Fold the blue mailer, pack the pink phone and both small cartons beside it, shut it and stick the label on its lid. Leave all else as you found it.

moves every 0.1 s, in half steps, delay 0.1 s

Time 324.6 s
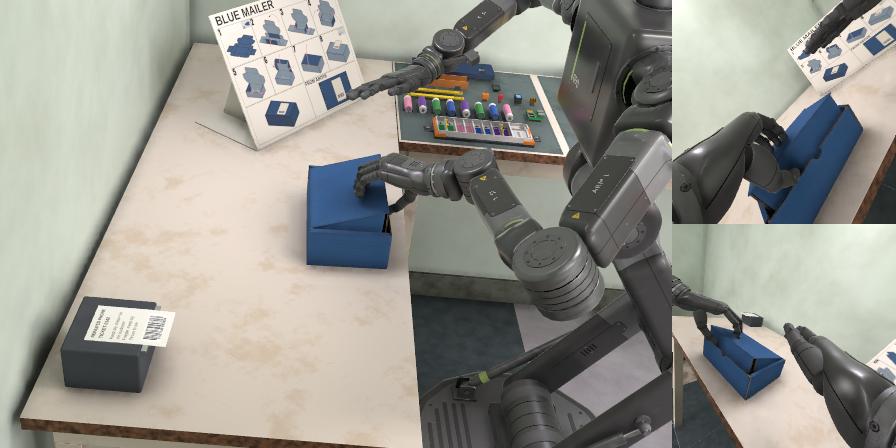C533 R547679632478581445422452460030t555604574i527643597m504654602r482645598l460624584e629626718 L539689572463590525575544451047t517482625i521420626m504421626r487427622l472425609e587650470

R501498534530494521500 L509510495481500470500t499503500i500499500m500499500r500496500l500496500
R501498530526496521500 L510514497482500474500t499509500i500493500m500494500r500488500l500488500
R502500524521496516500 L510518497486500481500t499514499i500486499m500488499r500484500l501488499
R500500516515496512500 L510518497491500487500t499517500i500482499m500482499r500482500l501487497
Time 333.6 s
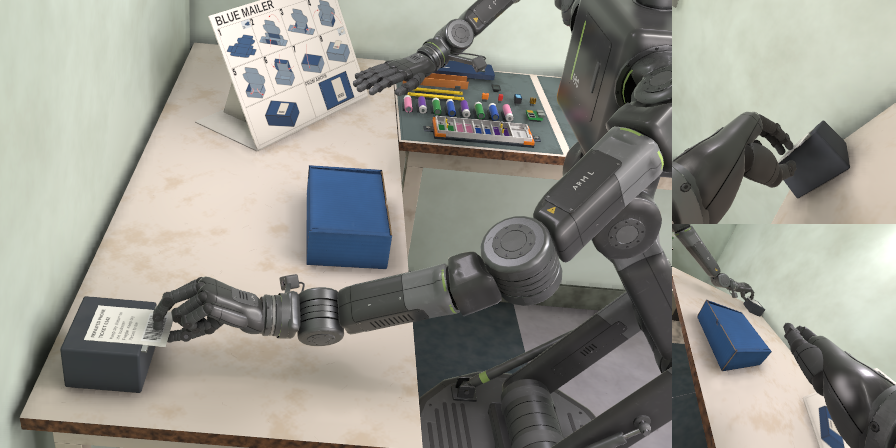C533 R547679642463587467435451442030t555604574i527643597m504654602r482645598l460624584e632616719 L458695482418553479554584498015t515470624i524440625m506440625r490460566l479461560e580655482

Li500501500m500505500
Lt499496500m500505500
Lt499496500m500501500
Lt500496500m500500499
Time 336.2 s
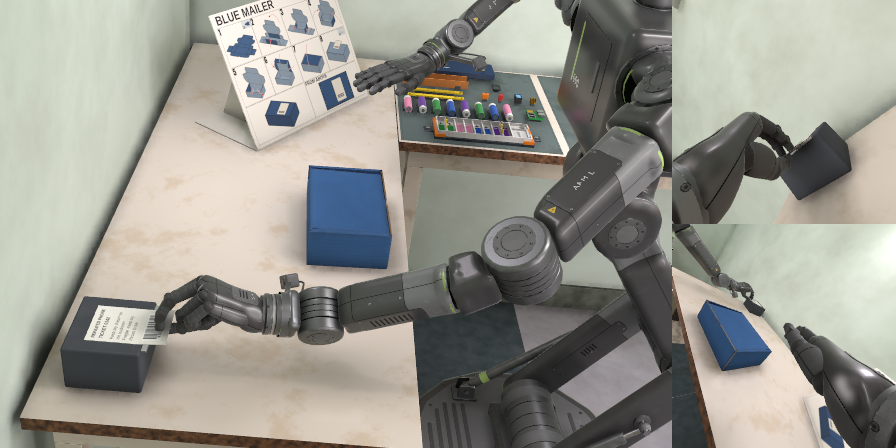C533 R547679642463587467435451442030t555604574i527643597m504654602r482645598l460624584e632616719 L458694482417552479554584498000t515458623i524444625m506445625r490458556l478458551e580655482

L508466499
L510460499
L510456499
L516450500e518476462
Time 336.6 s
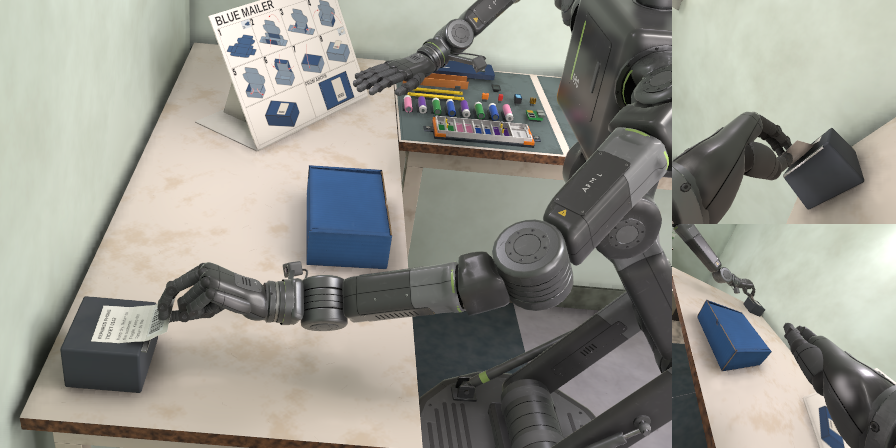C533 R547679642463587467435451442030t555604574i527643597m504654602r482645598l460624584e632616719 L460687482418553479554584498000t515457623i524446624m506447625r490457556l478458551e583653477

L522446498
L532440499
L538438498
L538442498
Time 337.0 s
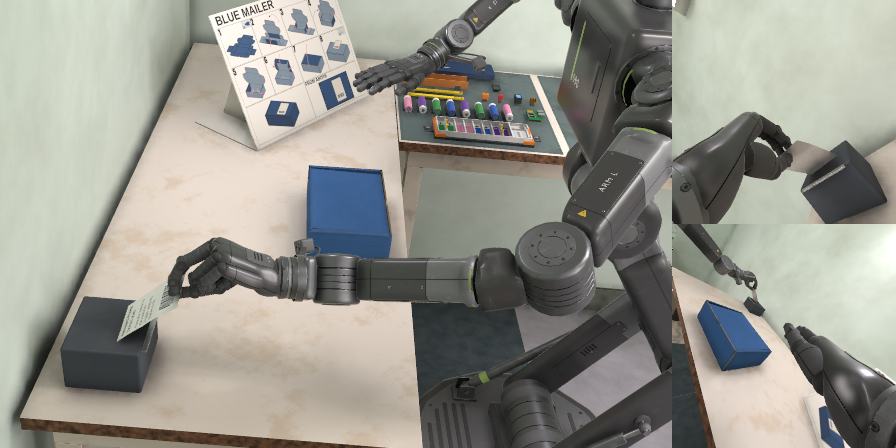C533 R547679642463587467435451442030t555604574i527643597m504654602r482645598l460624584e632616719 L464675482418553479554584498000t515458623i524446624m506447625r490457556l478458551e588648468

L534452497
L520472498
hold
hold
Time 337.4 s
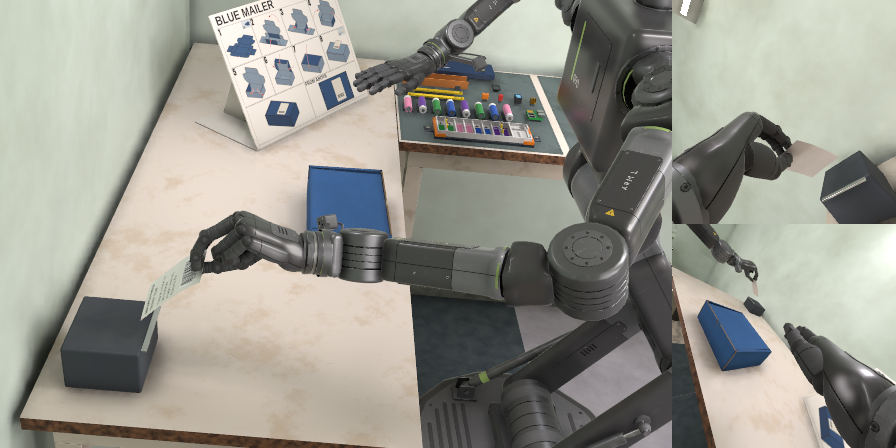C533 R547679642463587467435451442030t555604574i527643597m504654602r482645598l460624584e632616719 L471665482418553479554584498000t515457623i524446624m506447625r490457556l478458551e594642461

hold
hold
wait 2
Lt499493498i499503499m500505497
hold
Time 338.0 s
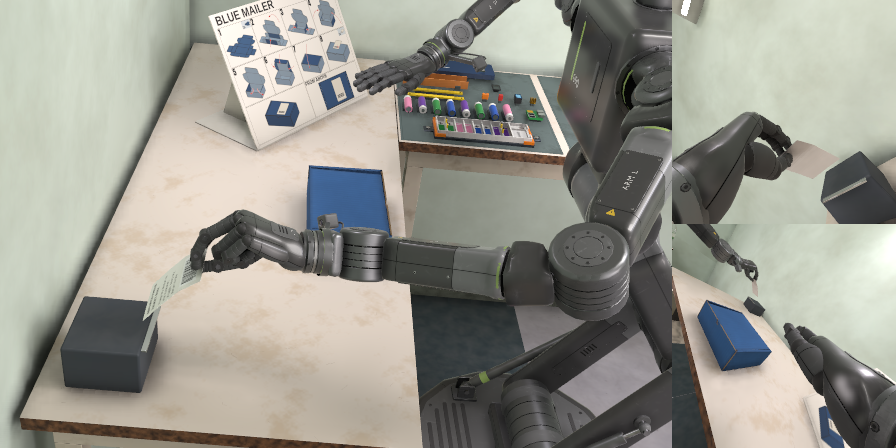C533 R547679642463587467435451442030t555604574i527643597m504654602r482645598l460624584e632616719 L471665482418553479554584498000t515457623i524446624m506447625r490457556l478458551e594642461

R496502502 L504502504
R490502501500502498500 L507502513
R486502501 L508502517e496494496
R484502498502500500500e488508499 L508500517500498500500e497500494
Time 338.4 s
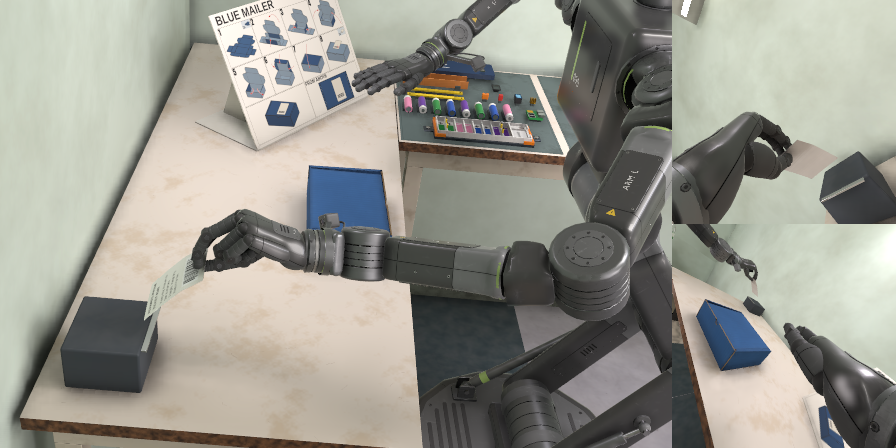C533 R546679642463587467435451443030t555604574i527643597m504654602r482645598l460624584e632616719 L472665483418553479555584498000t515457623i523445625m506447624r490457556l478458551e595642461

R484504496 L510508517
R480494498 L509494515
R480500498 L510502517
R476502498 L514502525
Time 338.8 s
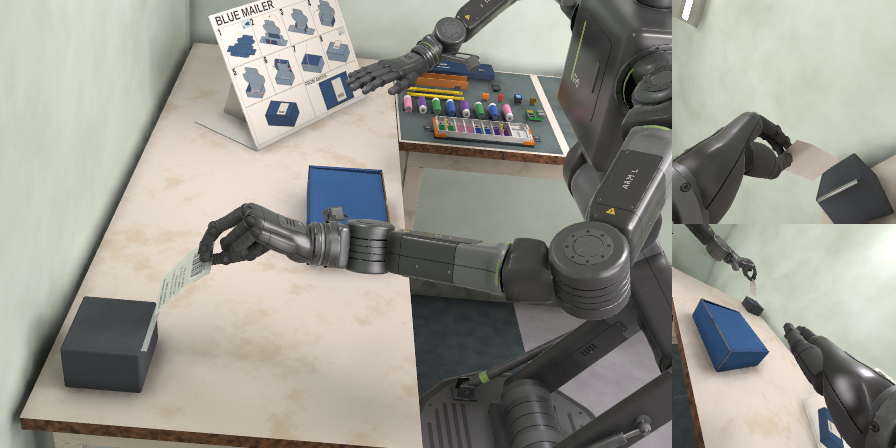C533 R543679642463587467435450442030t555604574i527643597m504654602r482645598l460624584e629618718 L474665486418553479555584498000t515457623i523445625m506447624r490457556l478458551e595642461

R468502499502500498500 L522502542
R458500498 L530502557
R456502496504498498500 L534500564500498500500
R468504495508492497500e447470491 L536500564e493510507
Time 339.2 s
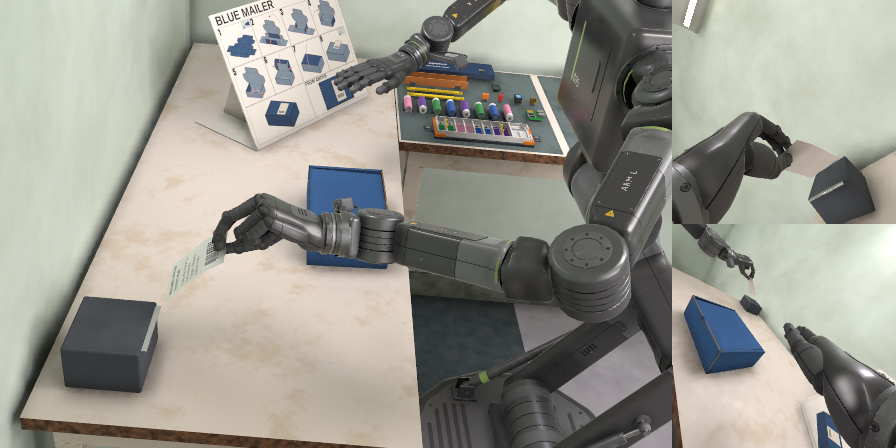C533 R536679641463587467435451442030t555604574i527643597m504654602r482645598l460624584e623618718 L478665495418553479555584498000t515457623i523445625m506447624r490457556l478458551e595644461

R478504496511488495500e449458489 L536502566e489510511
R482504494513482493500e439444482 L541500574e486516517
R481506490517474492500 L546500583500498500500e484524524
R481506490521472492500 L547502589e481528532
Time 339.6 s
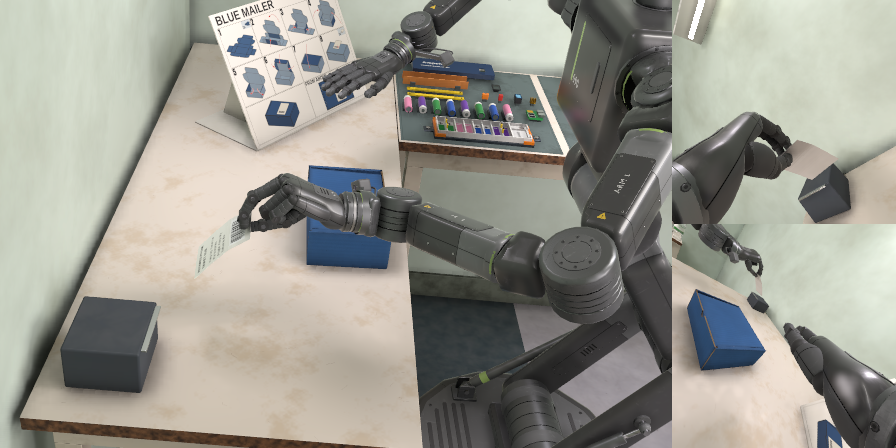C533 R531680640469590470439457433030t555604574i527643597m504654602r482645598l460624584e612610715 L486664510418553478554584499000t515457623i523445625m506447624r490457556l478458551e593646463

R485508490521472490500e437448466 L547500589500498500500e478530538
R487508489519472490500e443462466 L549500589e476534544
R487510489519474490500e443468462 L549502589500498500500e475536548
R485508486521474490500e444470458 L547500589e474536556
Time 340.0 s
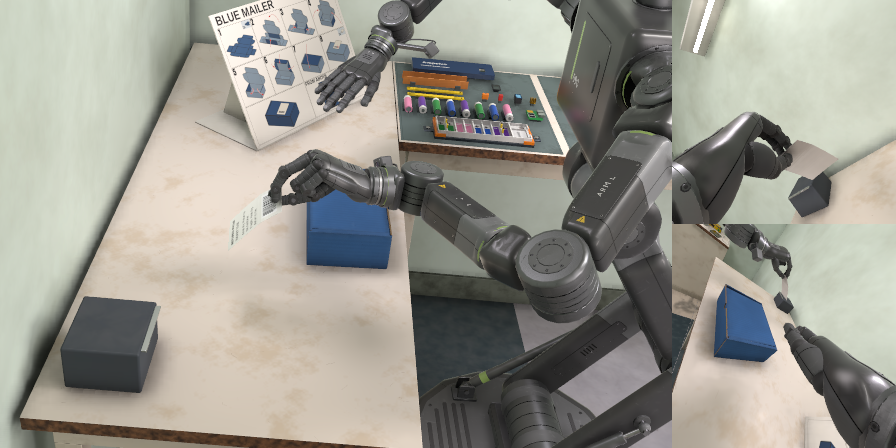C533 R528681638481596479453472416030t555604574i527643597m504654602r482645598l460624584e597599708 L496664529418553477554584500000t515457623i523445625m506447624r490457556l478458551e589653471

R485508486521472490500e446476458 L547500589500498500500e474536562
R487510487519472490500e450486459 L549502589e475538568
R487508487519472490500e452492459 L549500589500498500500e477536574
R487508487519472490500e454498459 L549500589e478534578
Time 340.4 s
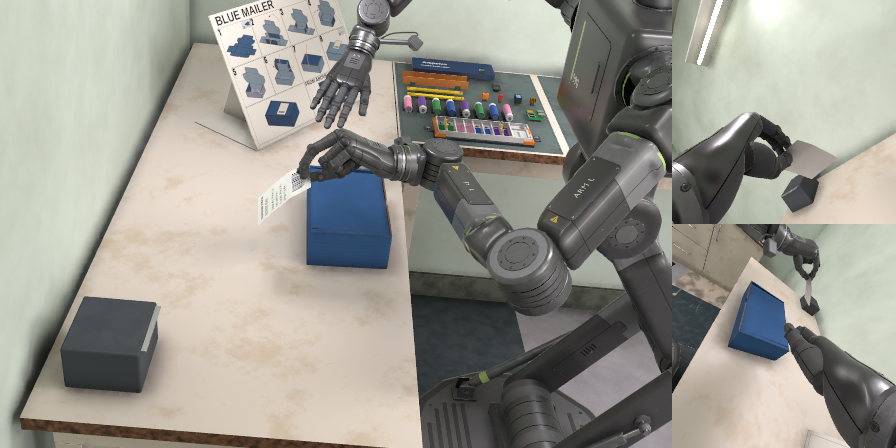C533 R525683636492599491470489405030t555604574i527643597m504654602r482645598l460624584e586594699 L507664548419553476555584500000t515457623i523445625m506447624r490457556l478458551e583661484

R487508485519472490500e456502459 L549500589e482532583
R489508487517476492500e465508466 L548500587500498500500e485530587
R491506491513482493500e474512475 L547500589e503540595
R494504495508490497500e485510486 L550504587500498500500e515542594
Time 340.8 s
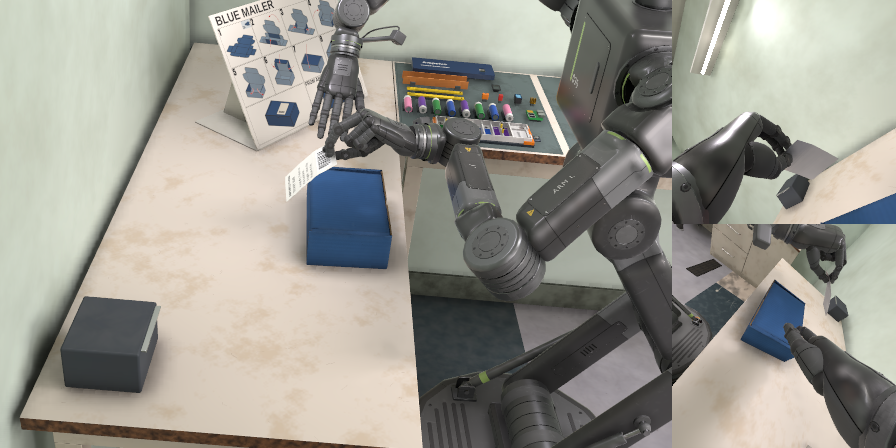C533 R522684634500600504489504401030t555604574i527643597m504654602r482645598l460624584e577594691 L517664567419553474555584501000t515457623i523445625m506447624r490457556l478458551e579668502

L548510579e522538587
L537520556e532536561
R502502498 L524536526e535532530
L511534507
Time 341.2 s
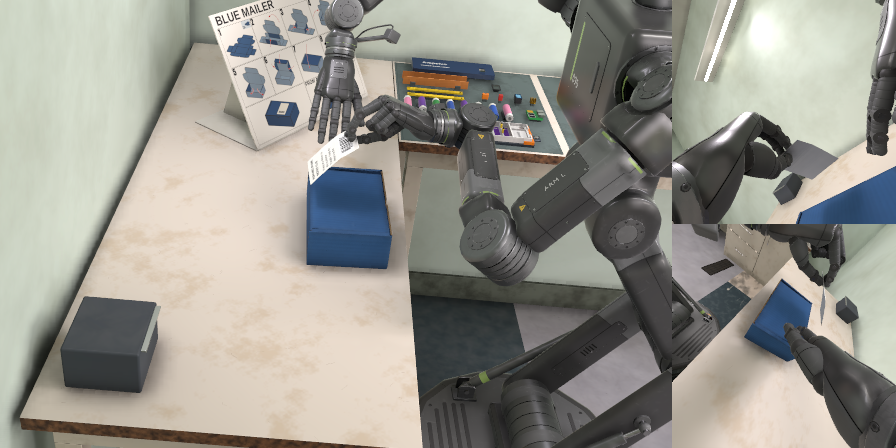C533 R522685634501600507494507400030t555604574i527643597m504654602r482645598l460624584e575595689 L526666584420553474555584502000t515457623i523445625m506447624r490457556l478458551e584676519

hold
hold
hold
hold
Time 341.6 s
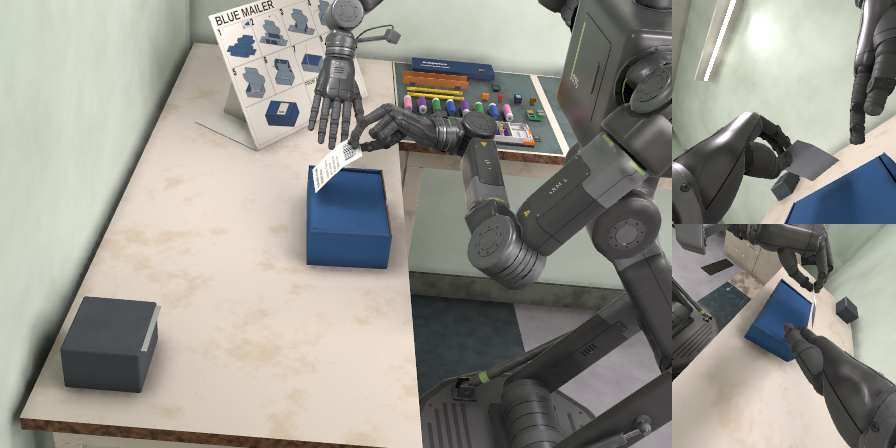C533 R522685634501600507494507400030t555604574i527643597m504654602r482645598l460624584e575595689 L528670585419553474555584501000t515457623i523445625m506447624r490457556l478458551e587679520

hold
hold
R502500498
hold
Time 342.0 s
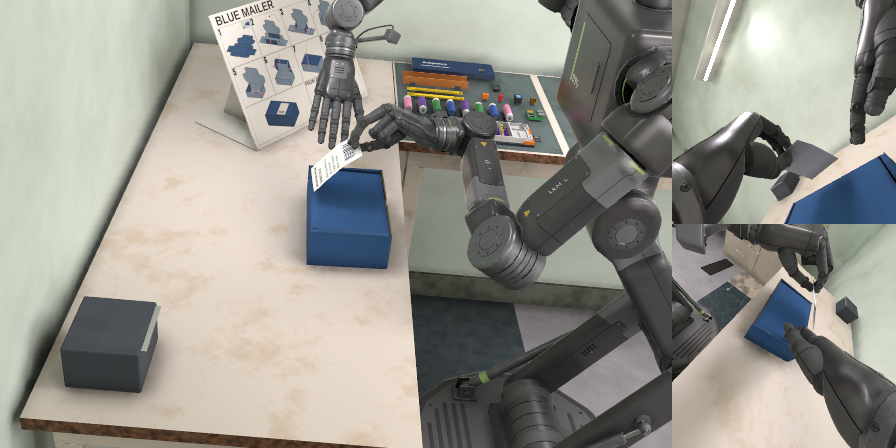C533 R522685633501600507494507400030t555604574i527643597m504654602r482645598l460624584e575595689 L528670585419553474555584501000t515457623i523445625m506447624r490457556l478458551e587679520

hold
L508516499
L514530497
L518536498
L518536498
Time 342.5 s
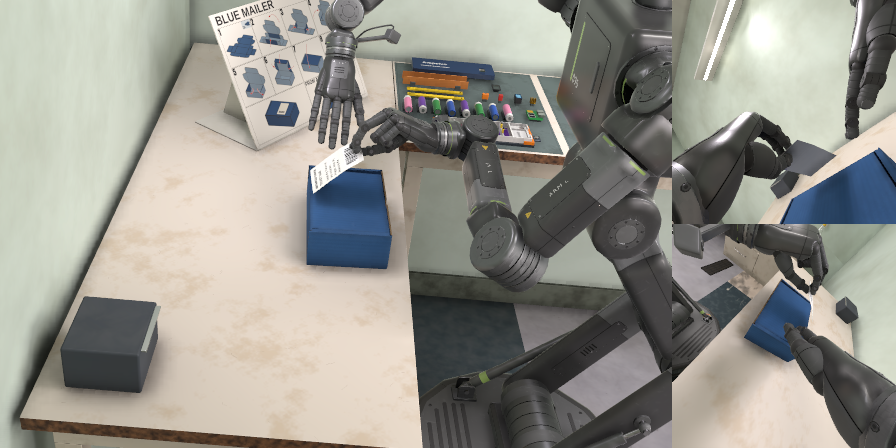C533 R522685633501600507493507400030t555604574i527643597m504654602r482645598l460624584e575595689 L529673585419553474555584501000t515457623i523445625m506447624r490457556l478458551e588680520

L518536500
L520536500
L520534500
L520534498e534520499
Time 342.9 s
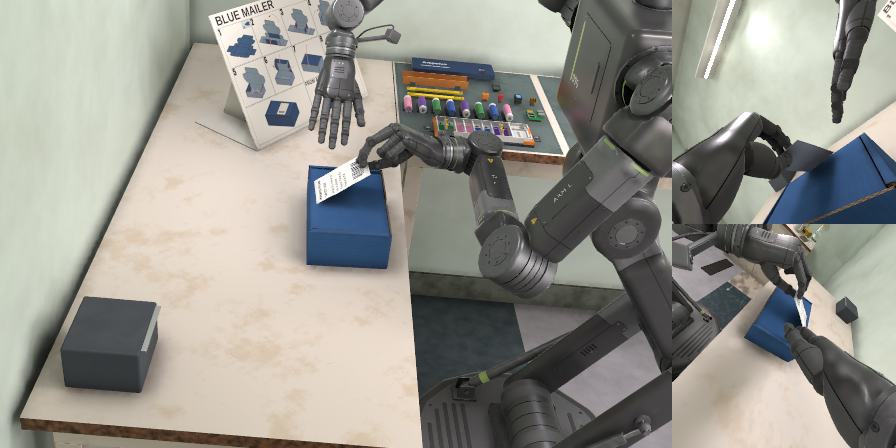C533 R522685633501600507493507400030t555604574i527643597m504654602r482645598l460624584e575595689 L533680585419553474555584501000t515457623i523445625m506447624r490457556l478458551e592682519

L520534498e536520500
L518534500
L510520499t498493497
R500502498
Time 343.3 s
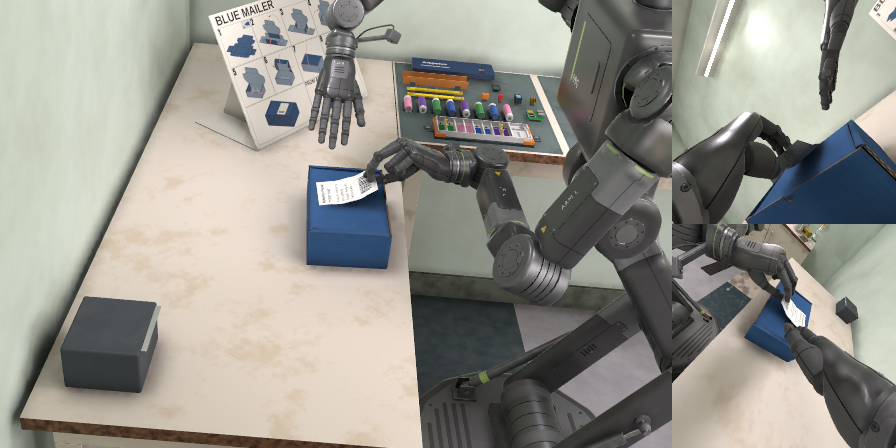C533 R522685633501600507493507400030t555604574i527643597m504654602r482645598l460624584e575595689 L537687585419553474555584501000t515457623i523445625m506447624r490457556l478458551e598686519

hold
L500502500
R501502494
R499508474e491512493
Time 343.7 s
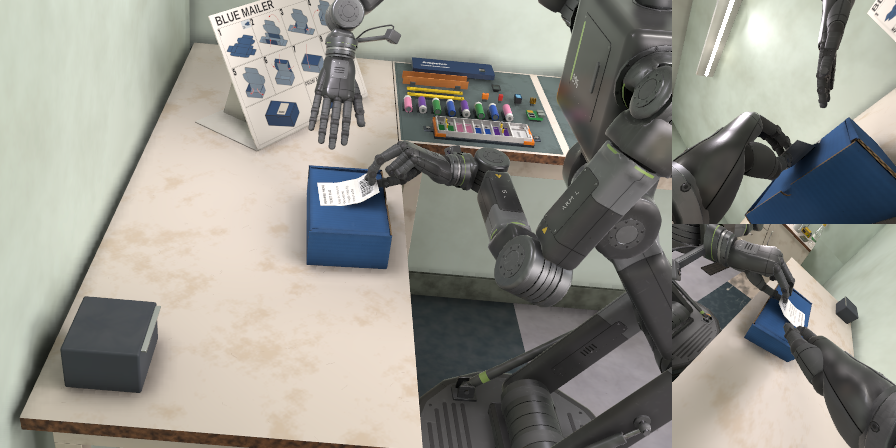C533 R522685633501600507493507400030t555604574i527643597m504654602r482645598l460624584e575595689 L537688585419553474555584501000t514457623i523445625m506447624r490457556l478458551e599686519

R499516452e481526486
R498520438e478532482
R497520431e474532475
R497522429
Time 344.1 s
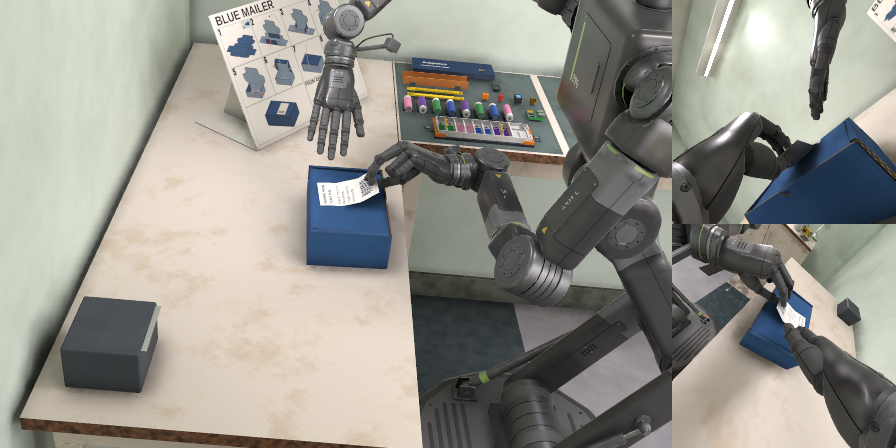C533 R521687625501600507493507400030t555604574i527643597m504654602r482645598l460624584e572599686 L537688585419553474555584501000t514457623i523445625m506447624r490457556l478458551e599686520

R498522436
R499526454
R501532474
R501534490
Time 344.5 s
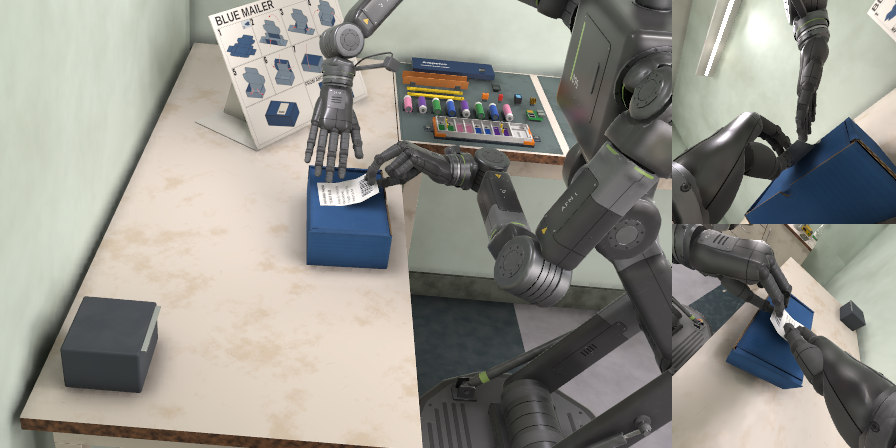C533 R521692612501600508494508401030t555604574i527643597m504654602r482645598l460624584e566603679 L537688585419553474555584502000t514457623i523445625m506447624r490457556l478458551e599686520

R500532498
R500532498
R502532500m500500499
R504526500
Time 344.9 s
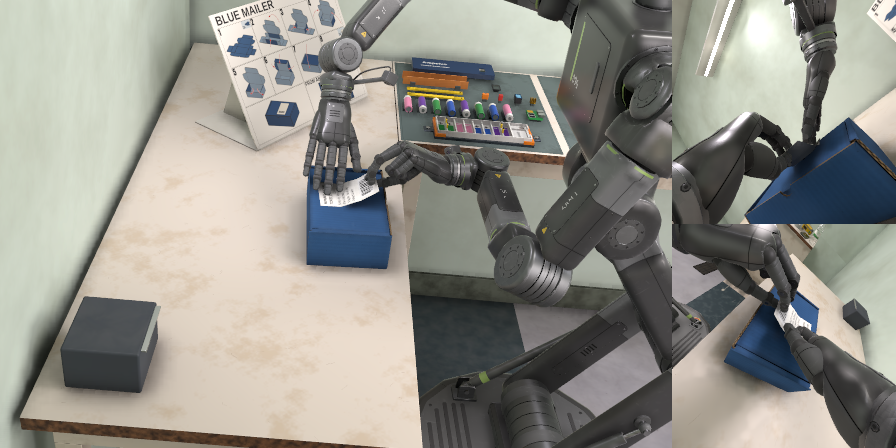C533 R520698611500600506493506400031t555604574i527643597m505657598r482645597l460624584e565607678 L537688586419553474555584501000t514458623i523446625m506447624r490457556l478458551e598686520

Rm499496505r500499501
Rm499493508r500498502
Ri500498502m499493509r500497503
Ri500498503m499492510 Lt499495498i500502499m500504498
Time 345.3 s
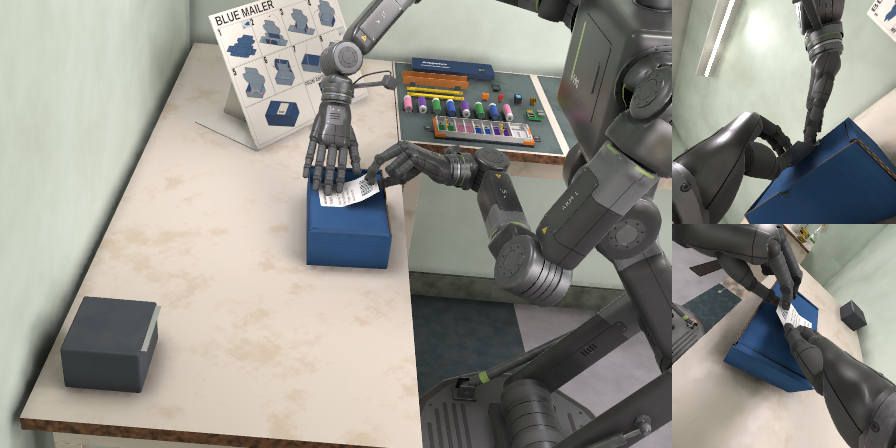C533 R520700611499600503493503400032t555604574i527645595m505658596r482646596l460624584e566610679 L537688586419553474555584501000t514458623i523446625m506447624r490457556l478458551e598686520

Rm498492510 Lt500498500i500501500m500501500
R504516500r500498503 Lt500501500i500499500m500499500
Ri501498502r500497503 Lt500501500i500498500
Rm498492510 Lt500502500i500498500m500498500
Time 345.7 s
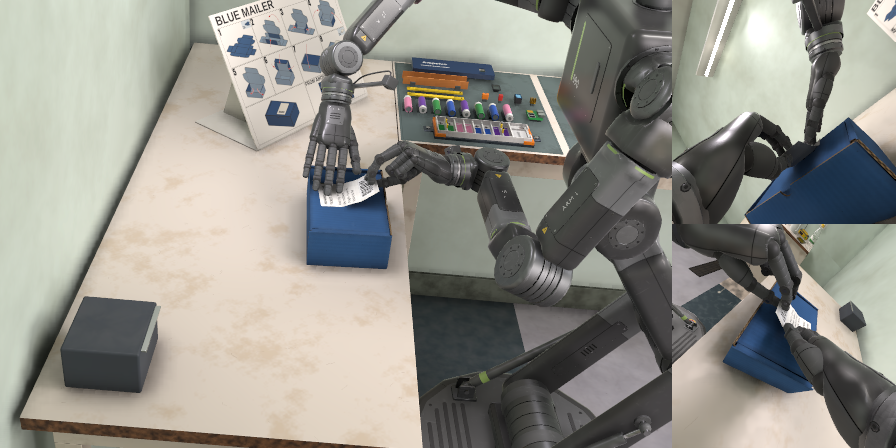C533 R520699610499600503493502400032t555604574i526644596m505657597r482645597l460624584e566610679 L537688586419553474555584501000t514458623i523445625m506446625r490457556l478458551e599686520

Rm498491510 Lt500503500i500497500m500497500
Rm498490511r501497504 Lt500506500i500495500m500494500r500501501l500501501
Rr501498503 Lt500508500r500501502
Rm498489512 Lt500509501i500497501m500496501r500502506l500501504
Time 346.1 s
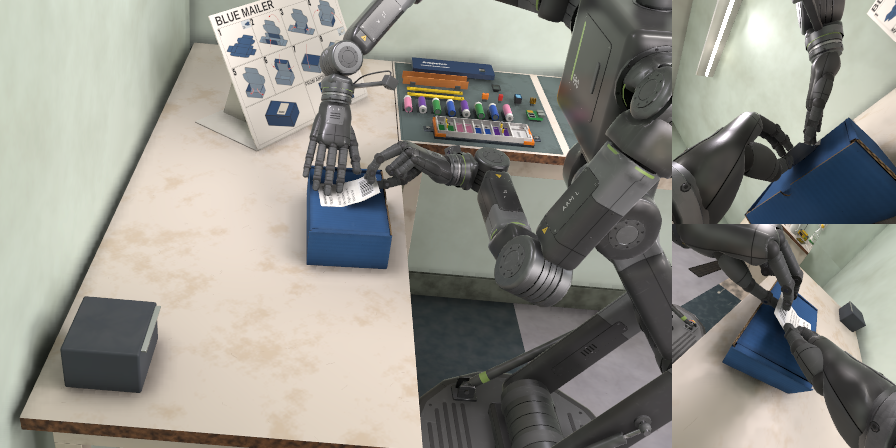C533 R520699610499600502493502400031t555604574i527643597m505656598r482645597l460624584e566610679 L537688586419553474555584501005t515462623i523442625m506442624r490457556l478458551e599686520

Lt500507501r500501504l501503505
Rm497488513 L502500498t500505501i500499501r500503505l501501506
Rm497487513 L510496497m500499500r500502504
Rm497487514r500498502 L520492498l500499503
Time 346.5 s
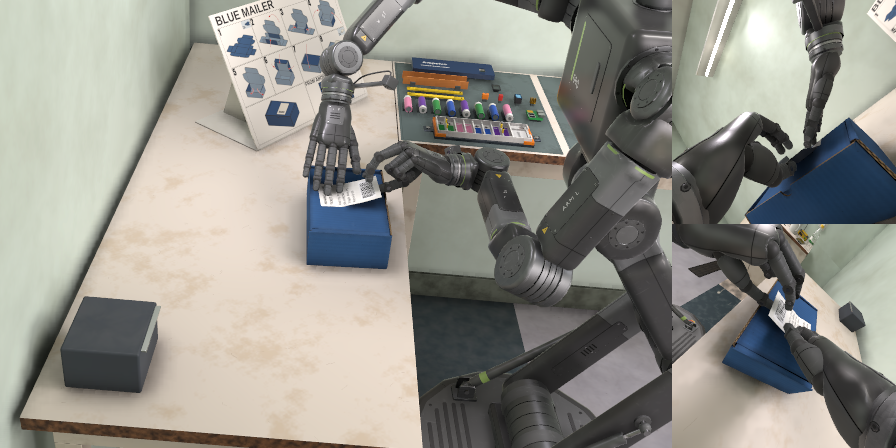C533 R520699610499600502493502400031t555604574i527643597m505656598r483645598l460624584e566610679 L538688585419553474555584501018t516471625i523438626m506439625r490459561l478461556e599686519

Rm497486514 L534492501t498500500r500500502l500500502e524510500
L544496502t497499499e542516502
Rm494485516 L552496503t497498499r500499501e544518502
Ri499499500r497499502 L550496499t496497499r500499501e544518500
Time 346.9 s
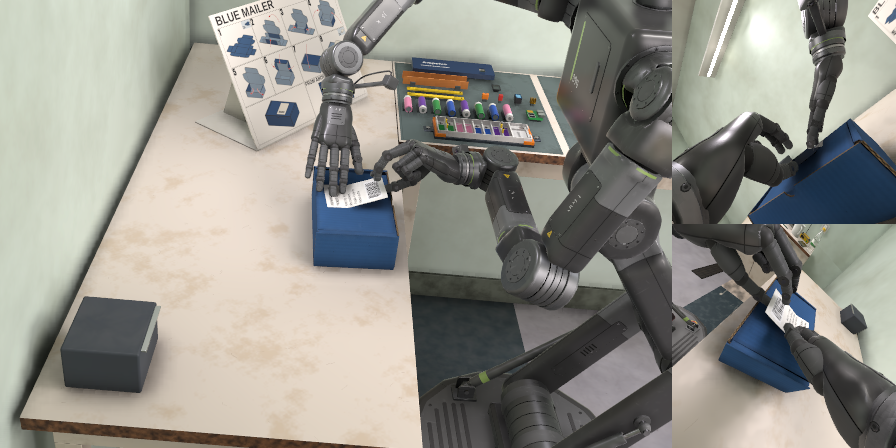C533 R521699610499600502496502400030t555604574i528643597m512656599r484645598l460624584e566610679 L542687585419553473555584501019t517472625i523438626m506438625r490461565l478461559e603688519

Rm490484516r499500500 L534492481t496497499e542514484
Ri498499501m490484516r500501499 L508490461e524504464
Ri499500500m490484516r500501498 L483492444t499498499
Rm489482517 L468494437
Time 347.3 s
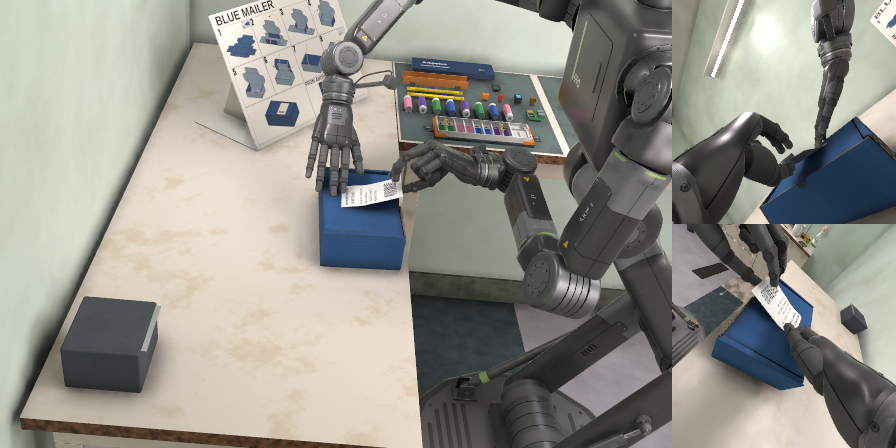C533 R521699610500600502495502400030t555604574i527643597m510656599r482644599l460624584e566610679 L549685581419553474555584502016t514469624i523438626m506438625r490460566l478461559e610690516

Ri500500501r500501499 L458498438t500499500
Rm488481518 L451504443t501500500
Ri500500501m488480518 L454512453
Ri501500500m490480518 L462518462
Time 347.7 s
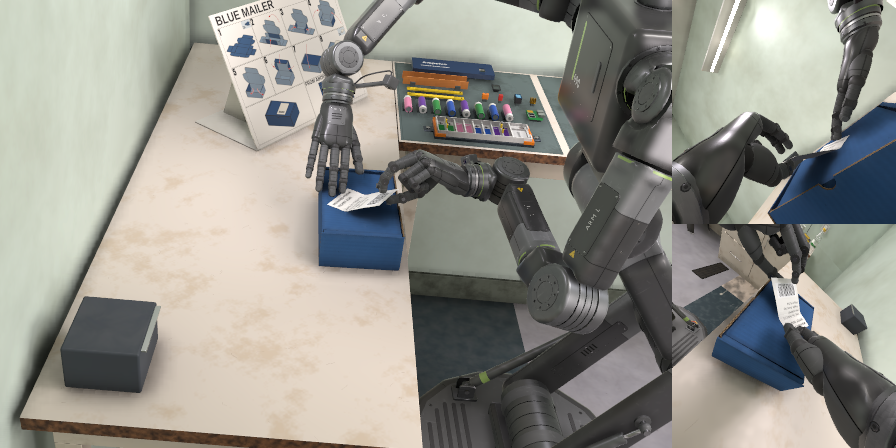C533 R521699610499600502495502400031t555604574i526643597m505655599r482645597l460624584e566610679 L541684569419553474555584501015t514468624i523438626m506438625r490460566l478461559e609687504

Ri500501499m494479518 L478528478t500500501e492490479
Ri500500499m495479518 L491532491
Rm496479519 L496536500
Rm496479519 L498534500
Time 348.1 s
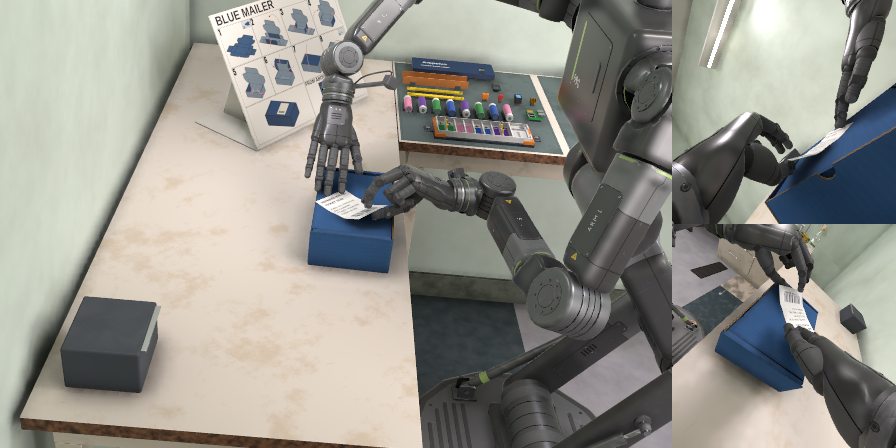C533 R521699609499600502495502400030t555604574i527644597m501655600r482645597l460624584e566610679 L536689563419553474555584501016t514468624i523438626m506438625r490460566l478461559e608685499

Rm497479519 L500522502t501501500
Rm498478519 Lt501506501
L498510500t501510502
Rm499478519 Lt501512503
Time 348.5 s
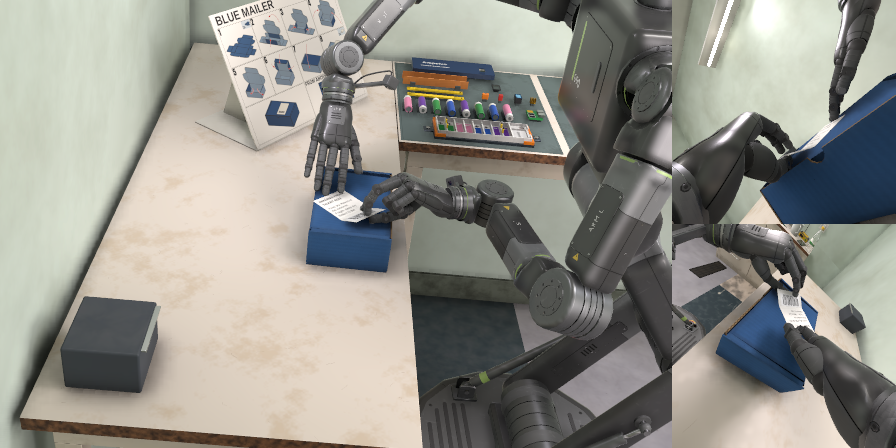C533 R521699610499600502494502400030t555604574i527643596m499654601r482645597l460624584e566610679 L536692563419553474554584502007t514460622i523438626m506438625r490460566l478461559e608686499

R503520506 Lt502514503
R513520507m500478519 Lt502515503
R527520509 Lt502517503
R535520508m502478519 Lt502518503
R539520508m506478519 Lt502519504
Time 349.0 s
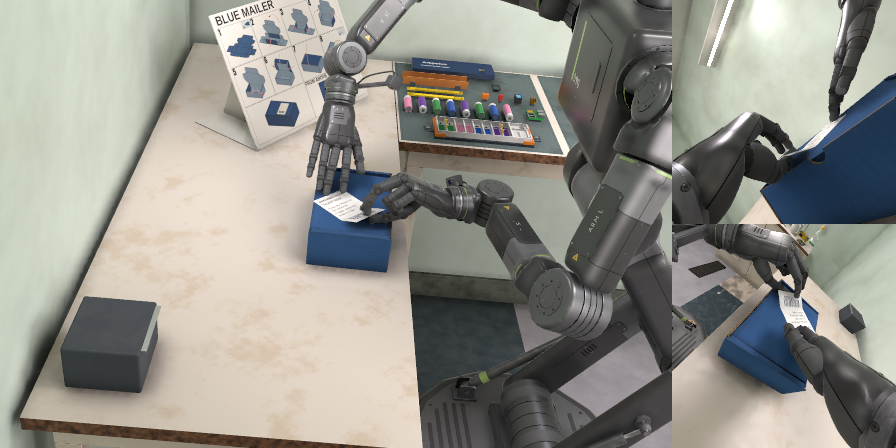C533 R523699609498600502493502400030t555604574i527643596m494653601r482645597l460624584e566609680 L536692563419553474554584502009t514461622i523438626m506438625r490460566l478461559e608686499

R543520508m510478519e500484498 Lt502520504
R545518509m513479519e504496504 Lt503521504
R548520507m515480519e502498502 Lt503522504
R546520507m515480518e502498502 Lt504523504
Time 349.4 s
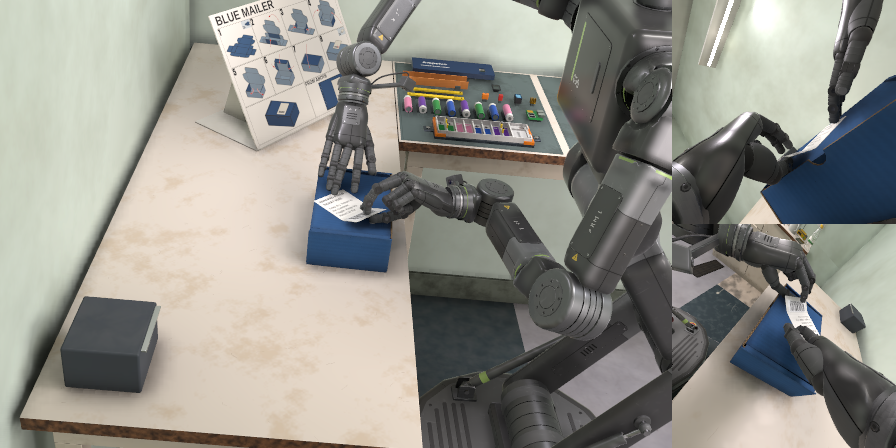C533 R529699610498600502491502400029t555604574i527643596m491651602r480645598l460624584e569607683 L536692563419553474554584502010t514463623i523438626m506438625r490460566l478461559e608686499

R546520505m515481517e502500502 Lt504523504
R546520505m516481516 Lt504524503
R544520504m516482516e497490494 Lt504525503
R542520506m515483515e498494498 Lt505525503
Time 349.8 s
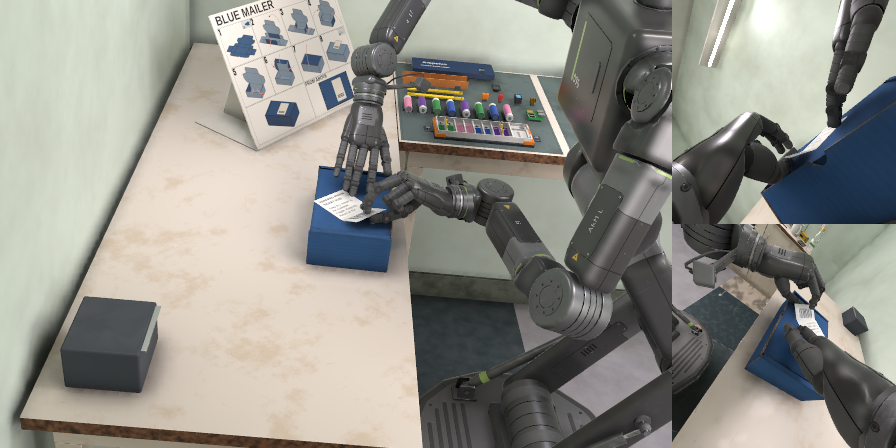C533 R536699610498600502491502400028t555604574i527643596m496651604r482645598l460624584e571607687 L536691563419552474554584502011t514464623i523438626m506438625r490460566l478461559e608686499

R532520505m516483514e496498496 Lt505526503
Rm515483514e491498489 Lt505526503
R514518503m516483514 Lt505527503
Rm517484512 Lt505527503
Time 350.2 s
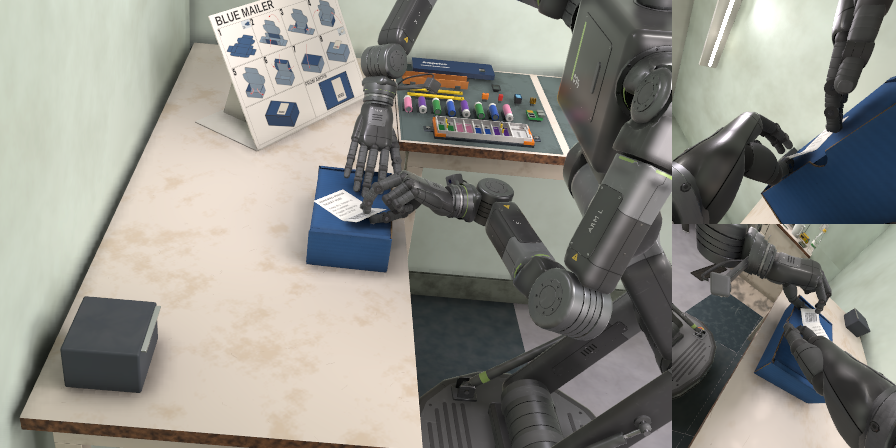C533 R540699610498600502490502401028t555604574i527643596m500651605r482645598l460624584e573608689 L536691563419552474554584502012t514465623i523438626m506438625r490460566l478461559e608686499

Rm517485512 L500516500500502498500t505528503
Rm518485511 L500510500500510498500
L502504498498518498500t506528503
Rm515486511 L502498498498522498500t506527502
